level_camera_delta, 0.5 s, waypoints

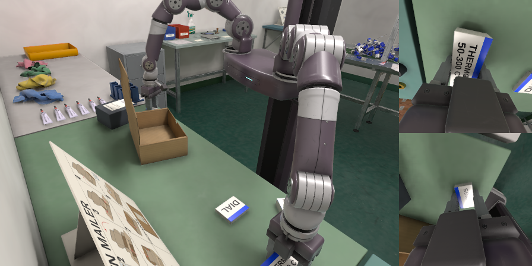R -219 530 1118, -1 100 0, 46 0 89, 35. L 201 531 329, 0 100 1, -64 0 77, 58. Base. Camera 545, 1 51 86, 100 -2 0

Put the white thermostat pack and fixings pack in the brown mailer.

R500487499500496500499 L500466500500502500499 B500500500
